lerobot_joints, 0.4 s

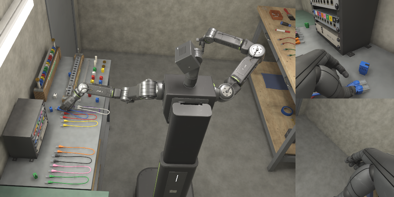R joints 127 44 -112 108 82 -69 65, 545 -160 353, 0 0 -100, 100 0 0, 81, tips 13 -10 103, 18 89 104, 3 90 105, -11 90 102, -24 88 86. L joints 38 16 82 72 -72 -54 104, 254 758 43, 21 61 -76, 95 -32 0, 11, tips 13 -22 104, 13 -55 105, 6 -37 62, -9 -33 55, -18 -33 50. Torso joints 812. Base. Camera -1159 343 1588, 70 -7 -71, -2 -100 8
{"right_j1.pos": 126.6, "right_j2.pos": 44.3, "right_j3.pos": -112.4, "right_j4.pos": 108.1, "right_j5.pos": 82.3, "right_j6.pos": -68.7, "right_j7.pos": 65.3, "right_grip.pos": 100, "right_thumb_x.pos": 12.5, "right_thumb_y.pos": -10.3, "right_thumb_z.pos": 103.3, "right_index_x.pos": 17.8, "right_index_y.pos": 89.0, "right_index_z.pos": 104.3, "right_middle_x.pos": 3.3, "right_middle_y.pos": 89.6, "right_middle_z.pos": 105.3, "right_ring_x.pos": -10.6, "right_ring_y.pos": 89.9, "right_ring_z.pos": 102.2, "right_little_x.pos": -23.7, "right_little_y.pos": 87.8, "right_little_z.pos": 85.8, "left_j1.pos": 37.6, "left_j2.pos": 15.9, "left_j3.pos": 81.5, "left_j4.pos": 72.4, "left_j5.pos": -72.1, "left_j6.pos": -54.0, "left_j7.pos": 104.1, "left_grip.pos": 14, "left_thumb_x.pos": 13.0, "left_thumb_y.pos": -21.9, "left_thumb_z.pos": 104.4, "left_index_x.pos": 13.0, "left_index_y.pos": -54.9, "left_index_z.pos": 105.5, "left_middle_x.pos": 5.5, "left_middle_y.pos": -36.6, "left_middle_z.pos": 62.3, "left_ring_x.pos": -8.7, "left_ring_y.pos": -33.4, "left_ring_z.pos": 55.1, "left_little_x.pos": -18.2, "left_little_y.pos": -33.0, "left_little_z.pos": 50.1, "t1.pos": 811.9, "forward.pos": 0.0, "left.pos": 0.0, "turn_left.pos": 0.0}

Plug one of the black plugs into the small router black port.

{"right_j1.pos": 126.6, "right_j2.pos": 44.4, "right_j3.pos": -112.4, "right_j4.pos": 108.1, "right_j5.pos": 82.3, "right_j6.pos": -68.7, "right_j7.pos": 65.3, "right_grip.pos": 100, "right_thumb_x.pos": 12.5, "right_thumb_y.pos": -10.3, "right_thumb_z.pos": 103.3, "right_index_x.pos": 17.8, "right_index_y.pos": 89.0, "right_index_z.pos": 104.3, "right_middle_x.pos": 3.3, "right_middle_y.pos": 89.6, "right_middle_z.pos": 105.3, "right_ring_x.pos": -10.6, "right_ring_y.pos": 89.9, "right_ring_z.pos": 102.2, "right_little_x.pos": -23.7, "right_little_y.pos": 87.8, "right_little_z.pos": 85.8, "left_j1.pos": 37.4, "left_j2.pos": 15.0, "left_j3.pos": 82.0, "left_j4.pos": 74.6, "left_j5.pos": -71.3, "left_j6.pos": -54.2, "left_j7.pos": 102.6, "left_grip.pos": 13, "left_thumb_x.pos": 13.0, "left_thumb_y.pos": -22.1, "left_thumb_z.pos": 104.5, "left_index_x.pos": 13.0, "left_index_y.pos": -55.4, "left_index_z.pos": 105.8, "left_middle_x.pos": 5.5, "left_middle_y.pos": -36.7, "left_middle_z.pos": 62.4, "left_ring_x.pos": -8.7, "left_ring_y.pos": -34.0, "left_ring_z.pos": 54.5, "left_little_x.pos": -17.1, "left_little_y.pos": -33.0, "left_little_z.pos": 50.2, "t1.pos": 811.9, "forward.pos": 0.0, "left.pos": -0.1, "turn_left.pos": 0.0}
